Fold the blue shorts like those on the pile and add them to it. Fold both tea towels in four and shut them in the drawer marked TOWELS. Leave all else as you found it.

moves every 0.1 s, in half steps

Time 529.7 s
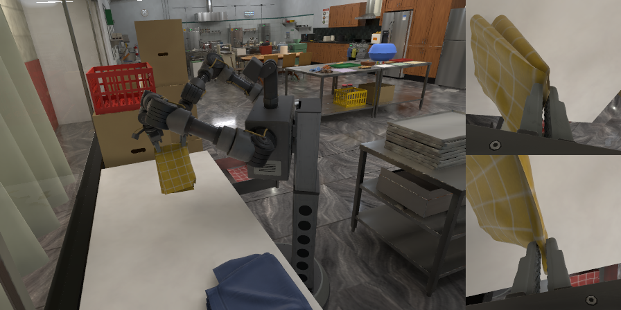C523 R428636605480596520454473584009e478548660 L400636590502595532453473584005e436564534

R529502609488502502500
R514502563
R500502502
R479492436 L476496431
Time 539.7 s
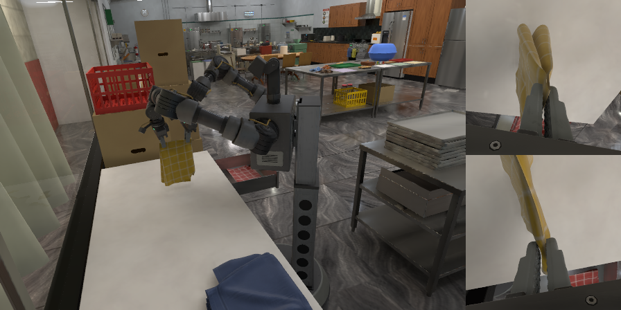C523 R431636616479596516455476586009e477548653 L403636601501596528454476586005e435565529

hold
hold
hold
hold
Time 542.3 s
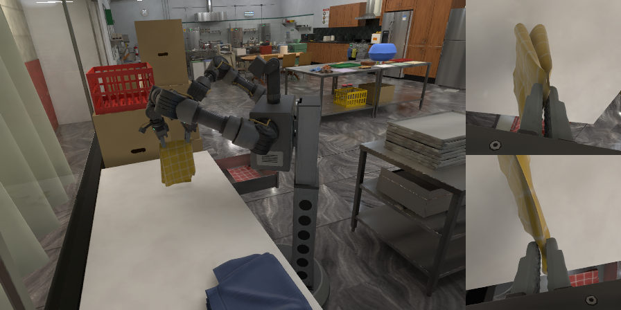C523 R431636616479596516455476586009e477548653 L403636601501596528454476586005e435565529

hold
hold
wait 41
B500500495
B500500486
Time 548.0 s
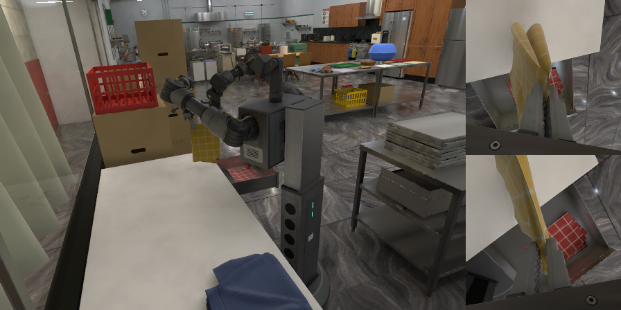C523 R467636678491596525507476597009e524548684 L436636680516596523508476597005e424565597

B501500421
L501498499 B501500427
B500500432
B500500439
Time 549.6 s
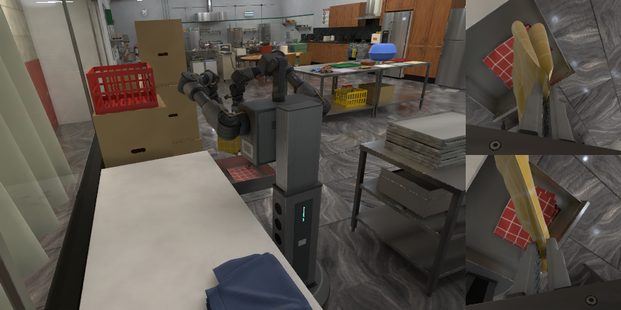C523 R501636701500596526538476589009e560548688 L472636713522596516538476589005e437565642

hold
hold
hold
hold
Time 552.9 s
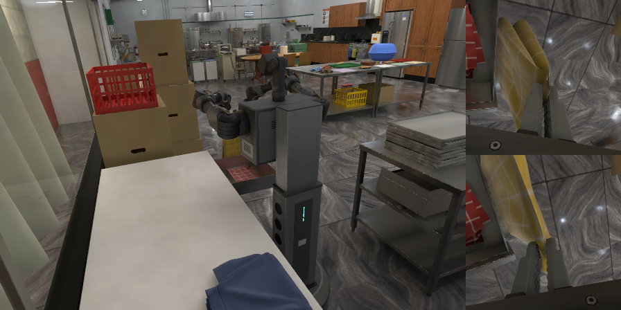C523 R509669752477591535470459586009e578578714 L479669741500590543470459586005e451591659

R521526438e527520513 L520526440e467504486
R526524423 L526524425e463496481
R528524422 L527524421e466498483
R526532425 L525534424e472516489
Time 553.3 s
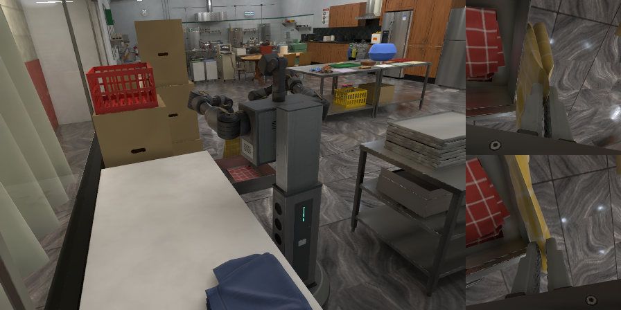C523 R514674738476591535470459586009e582580716 L484674727500590543470459586005e445591656

R524542431 L525542429e479524493
R523552435 L523552435
R522558437 L522558437
R523562435 L522564437
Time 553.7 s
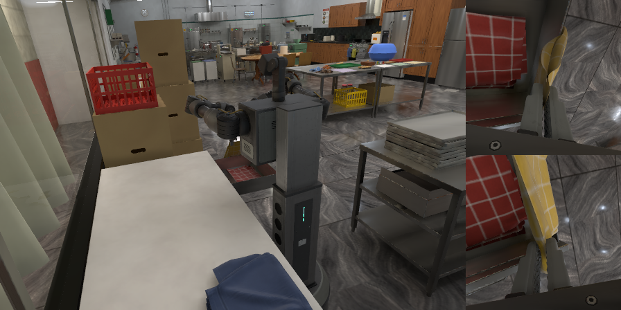C523 R518684725476591535470459586009e582585717 L488684714500590543470459586005e441597655

R522564437 L522564437
R521564438 L521564438
R520566440 L522566441e505540503
R521566443 L521566443e508544502
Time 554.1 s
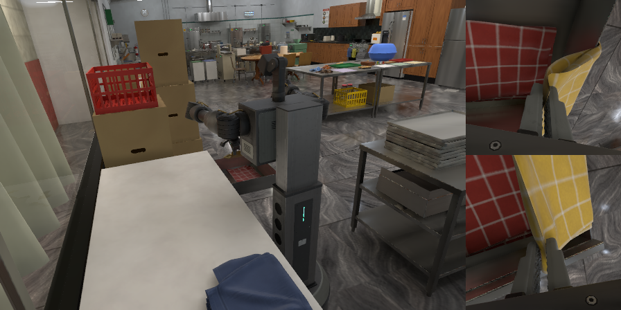C523 R522697713477591535470459586009e578594717 L492697703500590543469459586005e440606654

R521568443 L521566443
R521566443 L521566443
R518564444e485578494 L519566446
R520562445498500499500 L520564445
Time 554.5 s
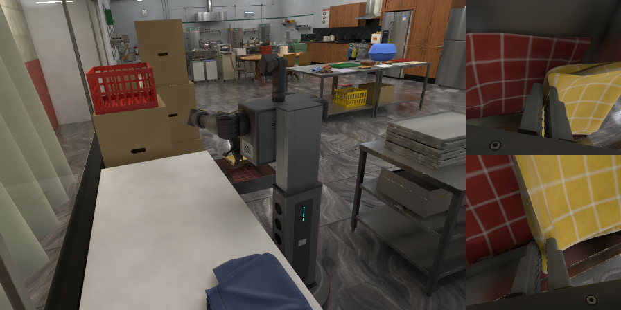C523 R526710702477591535470459586009e574607716 L496710692500590543469459586005e442616654

R520558445 L520558445498500499500
R520554445 L520554445
R519550446498500499500e487564486 L518548448498500499500e516542496
R517542450e496566486 L517542450498500499500
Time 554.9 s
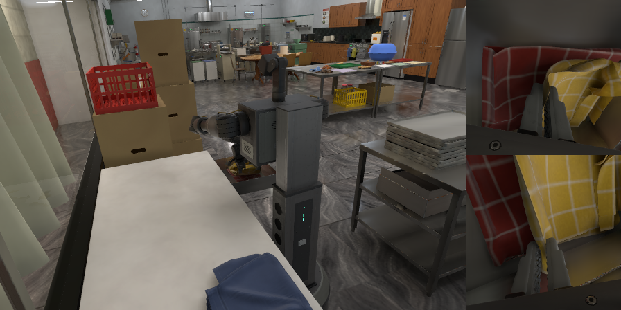C523 R530720692477591533470461587009e571620714 L500720681500591542469460586005e444626654

R517534454497500498500e501558487 L517534454497500501500
R515526462e495542488 L513528461496500500500
R510518471e490526490 L510518471
R506512481498500499500e492512493 L506512481
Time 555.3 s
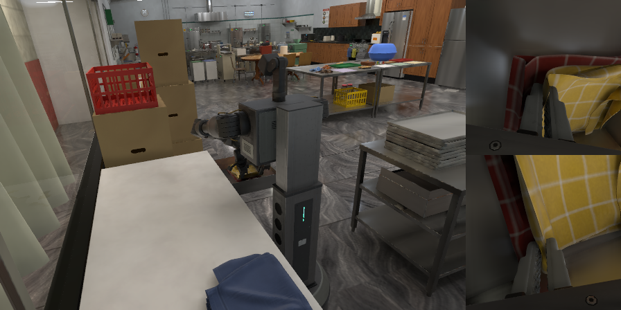C523 R532725685478592532469462587009e570629711 L502725675501592540469462587005e446631653

R503506486 L505506487
L502502492
R502502497
L500500500
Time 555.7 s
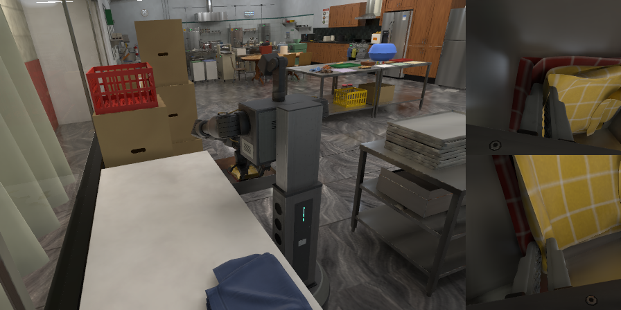C523 R533726683478592532469463587009e569629711 L503726673501592540470462587005e446632653

R500500500
hold
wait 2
R502500504 L502500501
R503500506 L504502505
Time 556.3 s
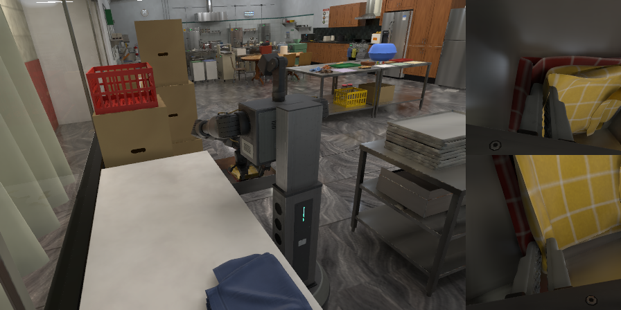C523 R533726684478592532469463587009e570630711 L503726673501592540470462587005e446633653

hold
hold
R500500500
hold
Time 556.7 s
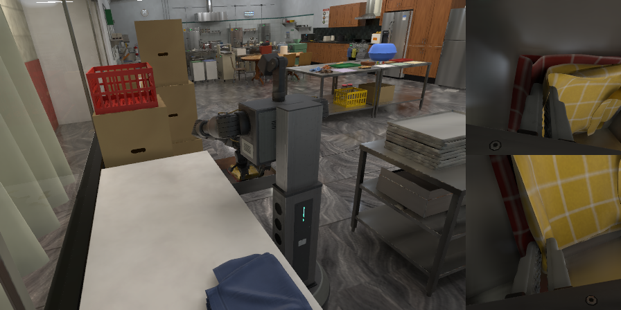C523 R533726684478592532469463588009e571629711 L504726674501592540470462587005e447633653

hold
R498482512 L495480513
R493462524502500501500 L492460526
R487448534 L489446535
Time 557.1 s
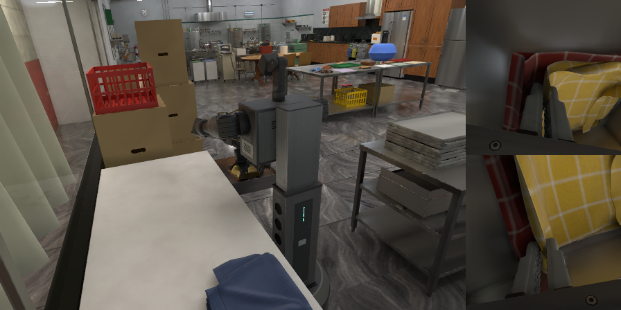C523 R532723687478592532469462587009e571626712 L503723676501592540469462587005e446630654

R486446536 L486448536502498501500
R485444542 L484444539
R485442542e518440517 L485442542e489446507
R485440547e523436516 L485440547498500499500e490442506
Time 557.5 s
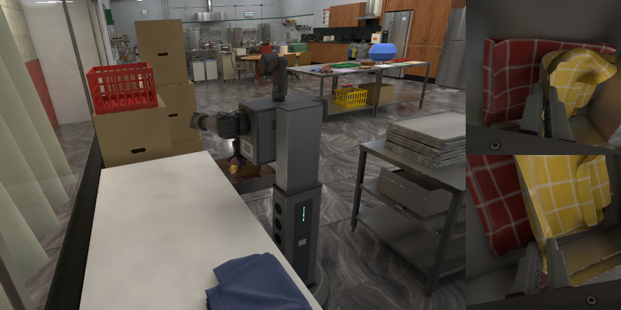C523 R530712694478592532469462587009e574616716 L500712684500591541469461587005e444620655

R481438549498500499500e526438515 L483438550e486438504
R482436552497500498500e531438515 L482436552497500498500
R481436554496500500500e534442513 L481434554497500498500
R481434558496500500500e533442510 L479434557497500498500
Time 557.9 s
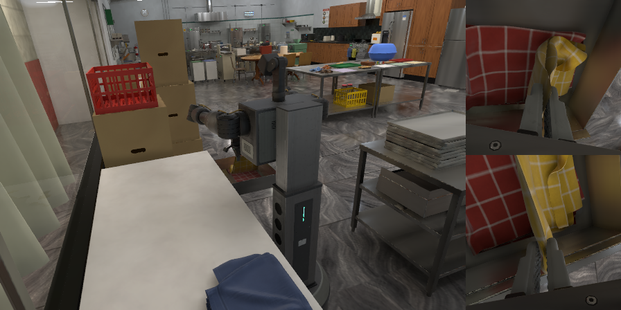C523 R526700704478593531469464588009e580604718 L496700694501592539469463588005e442608655

R480438555496500500500 L480438555497500498500
R479436557497500498500 L480436555494500499500
R481440554495500497500 L481440554494500499500
R481442554492500498500 L481442554494500499500
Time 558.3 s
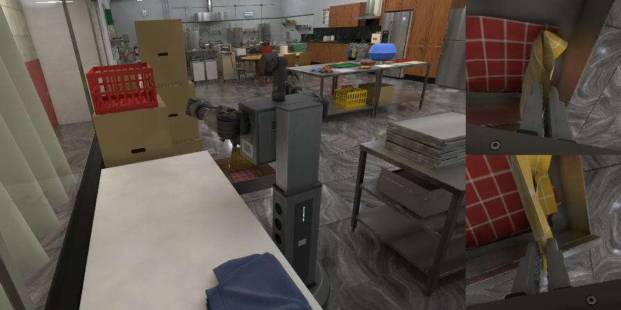C523 R522688715479594528469467589009e585594719 L493688705502593535469467589005e441599655

R481444554492500498500 L481444554495500497500
R481444554492500498500 L481442554493500496500
R483446550495500497500 L483446550492500498500
R483452546494500499500 L483452546494500499500
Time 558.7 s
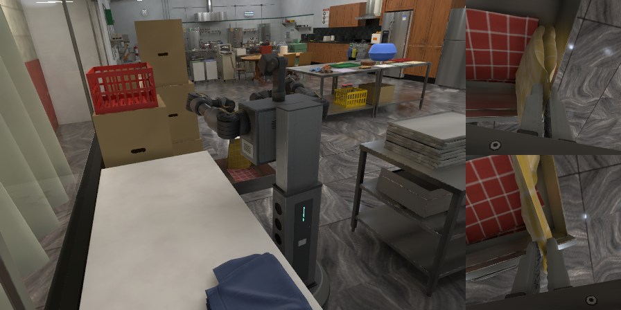C523 R519677725481596522468473591009e587588719 L489677715504595531468472591005e443592655

R487462539495500497500 L487462539494500499500
R491472532e492478493 L490470529497498498500
R493480521498500499500 L493480521497498498500
R496488511 L495488509
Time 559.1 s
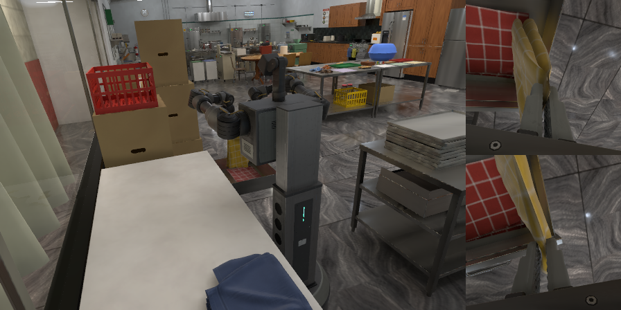C523 R517671732482596520468475591009e586584717 L487671721505596528467475591005e446589656

L497494505500500500500
hold
hold
hold
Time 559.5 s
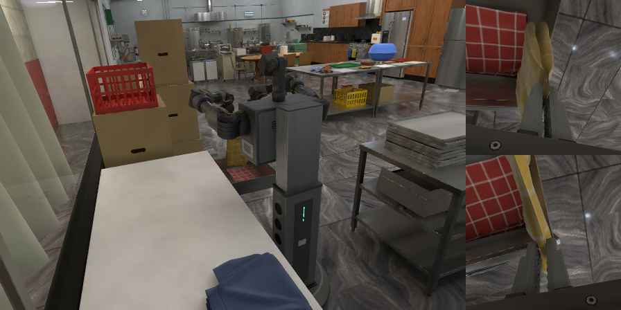C523 R516670732482596520468475591009e586583717 L487670722505596528468475591005e446589656

hold
hold
hold
hold
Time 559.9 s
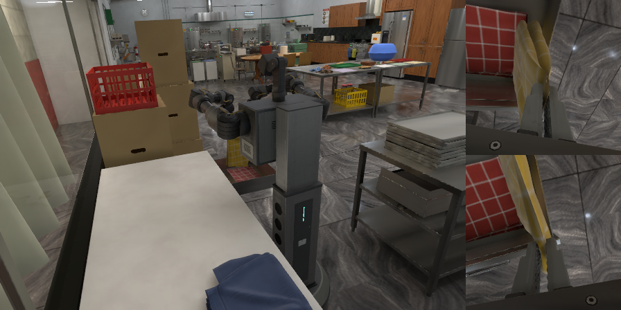C523 R516670732482596520468475591009e586583717 L487670722505596528468475591005e446589656

hold
hold
hold
hold
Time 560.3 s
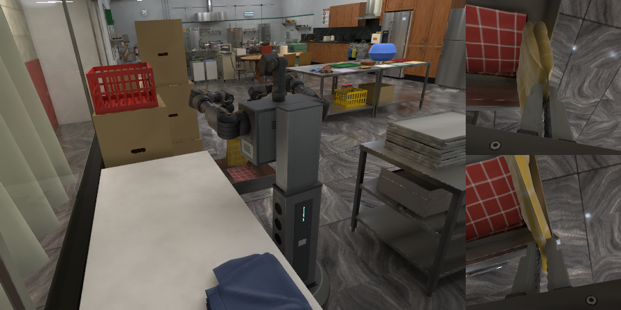C523 R516670732482596520468476591009e586583717 L487670722505596528468475591005e446589656

hold
hold
hold
hold
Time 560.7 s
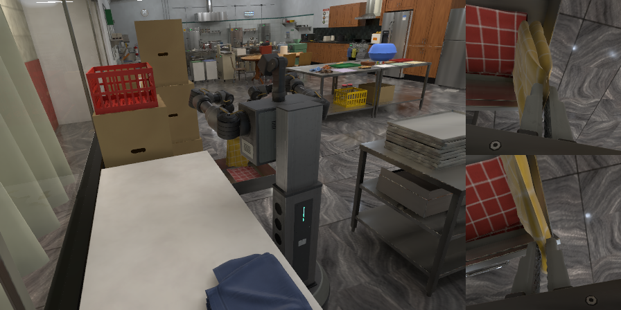C523 R516670732482596519468476591009e586583717 L487670722505596528467475591005e446589656

hold
hold
hold
hold
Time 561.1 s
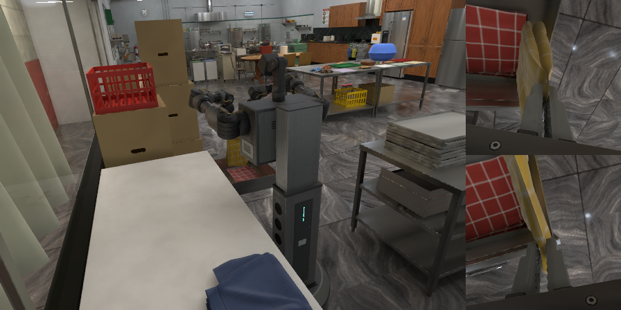C523 R516670732482596520468475591009e586583717 L487670722505596528467475591005e446589656

hold
hold
hold
hold
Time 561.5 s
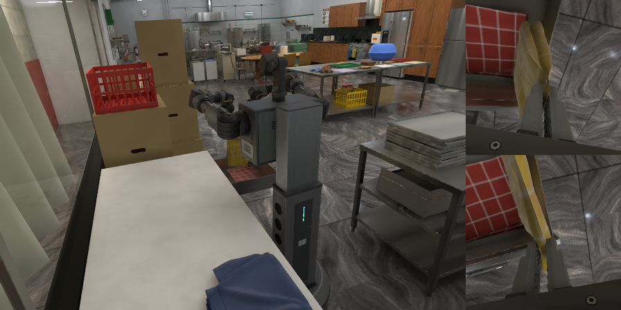C523 R516670732482596520468475591009e586583717 L487670722505596528467475591005e446589656

hold
hold
hold
hold
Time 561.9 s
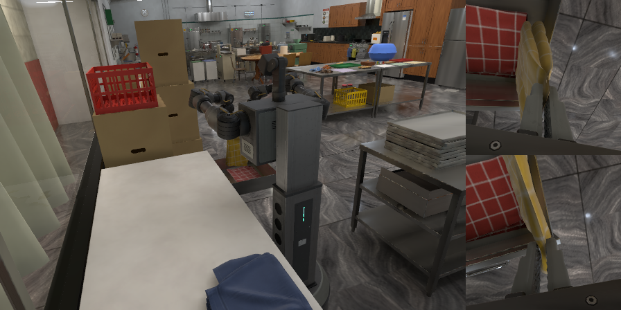C523 R516670732482596520468475591009e586583717 L487670722505596528468475591005e446589656

hold
R492508514 L493508512
R485516526 L485516526
R484524528 L483524530
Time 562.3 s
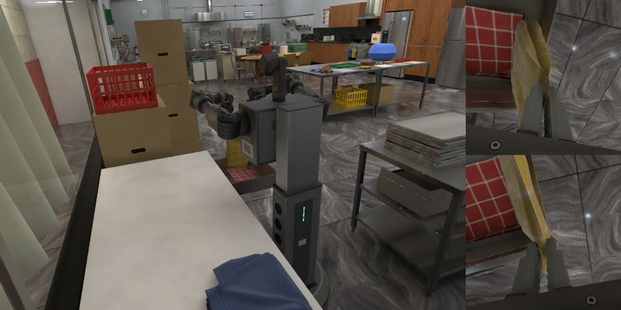C523 R515672735482596519468476592009e585585717 L485672725505596527467476591005e447590657

R488524521500500500500 L488524521
R497524505 L497524505
R502522492 L502522492502500501500e497510501
R507524479502500501500 L506524478e489510496
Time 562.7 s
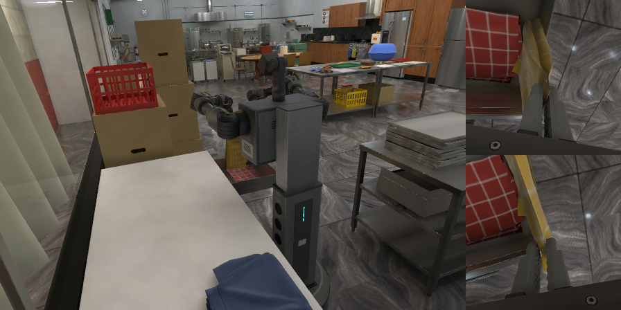C523 R514677736482596519468476591009e583588718 L484677726505596528468475591005e448593658

R511524469503500502500 L511526469502500501500e482512492
R513526461 L513526461503500499500e476510489
R515522458504500500500 L516522456504500500500e478508490
R518520453 L516518452e478512490
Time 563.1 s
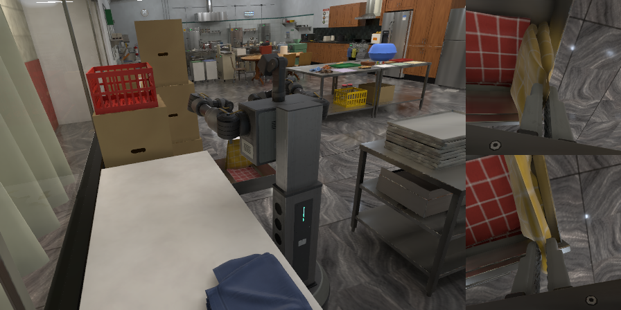C523 R516682729481596522468473591009e585591719 L487682718504595530468473591005e444595656

R519518446503500502500 L519520446503500502500e483516493
R520520445503500502500 L520520445e485514494
R521524443 L521526443503500502500e486512492
R522532441503500499500 L521532443
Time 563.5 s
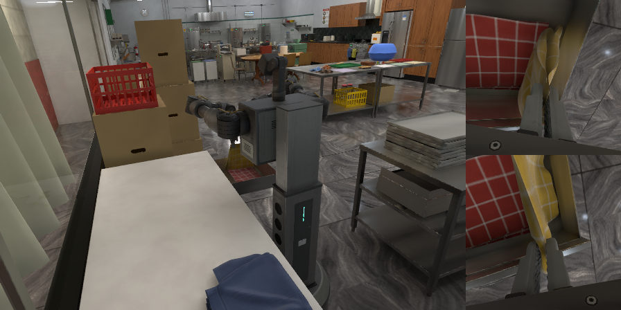C523 R520686718480595524468471590009e586593719 L491686707503595533468470590005e441597655

R520540440503500499500e487526499 L520540440502500501500
R519542442503500502500e482524499 L519540442502500501500
R519548442503500502500 L519548442503500502500
R521552443 L521554443
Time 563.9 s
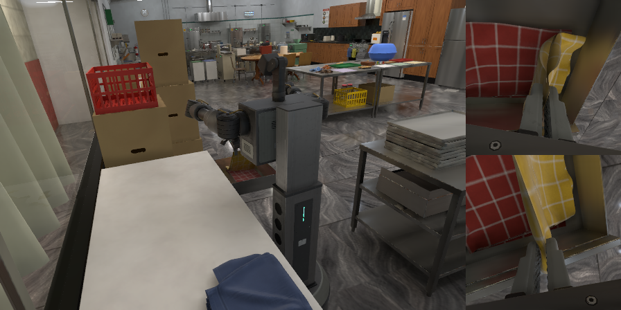C523 R524695707480594526469468590009e583598719 L495695696502594534468468589005e440603654

R519550446 L519552446503500499500
R518552448 L517552450
R517556450 L516554452
R516556452 L516556452
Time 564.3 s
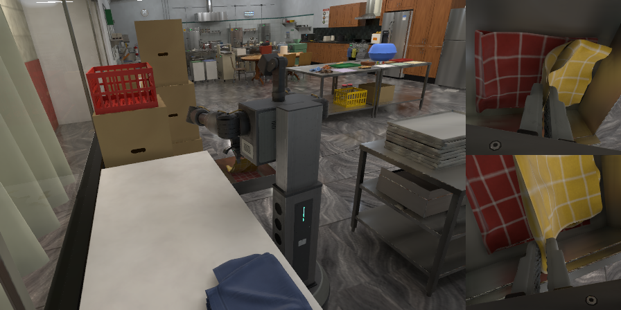C523 R528705697480594526469468590009e578607718 L498705686503594535468468589005e441612654

R517556454502500501500 L517556454
R515550458e474546485 L516552456
R517548459e476542486 L515548458
R513542461498500499500 L515542462
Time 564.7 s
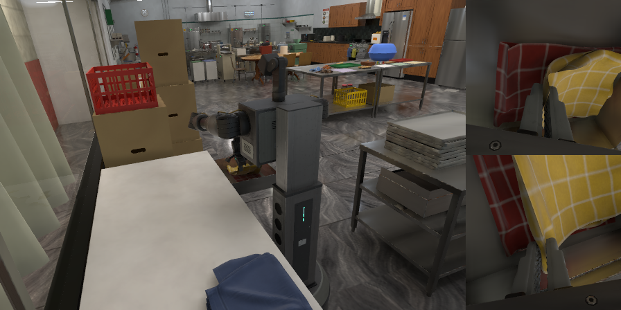C523 R531715688479594527469468589009e574617715 L501715678503594535468468589005e443622654

R513540461 L515540462497500501500
R513534466497500498500 L513534466
R514532467 L512532467496500500500e512524500
R511526472 L510526471
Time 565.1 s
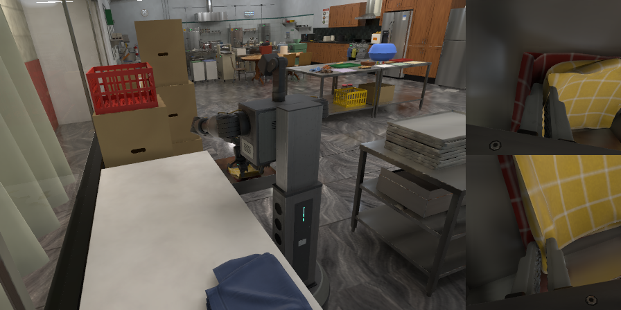C523 R533722682480595525469470590009e571624713 L503722671503594533469469590005e445628654

R508520477498500499500 L508520477
R504512484 L505514482498500499500
R504508489498500499500 L504510489
hold
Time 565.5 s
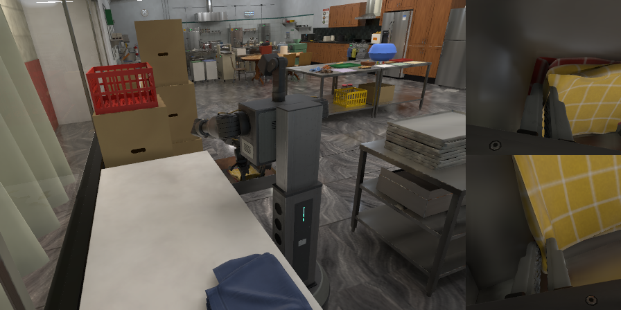C523 R534724679481595524468471590009e570628711 L504725668503595532469470590005e446631653

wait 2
R500500500
R500500500500500500515 L500500500500498500519
hold
L500500500500500500500
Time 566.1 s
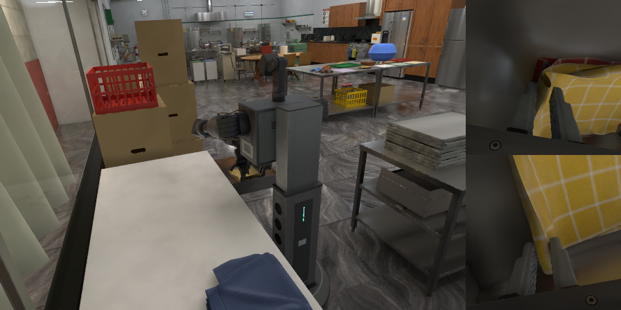C523 R534725679481595524468471590023e570628711 L505725668503595532468471590023e446631653

hold
R500500500500500500520 L500498500500500500520
hold
L500500500
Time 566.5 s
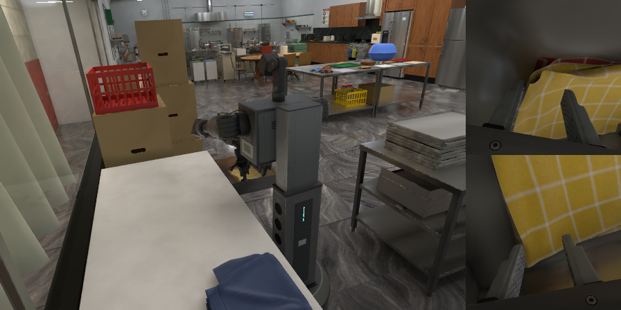C523 R534725679481595524468471590044e570628711 L505725668503595532468470590044e446631653

hold
hold
R501492494 L503490495
R504478484498500499500 L508478486498500499500
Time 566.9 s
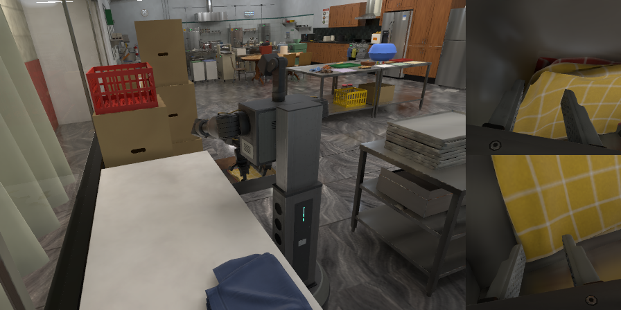C523 R534724678481595524468471590044e570628711 L505724668503595532468471590044e446631653

R506462478 L511462481
R505454482498500499500 L506456481
R505446487498500499500 L502446485498500499500
R503442495496500500500 L499442490494500499500
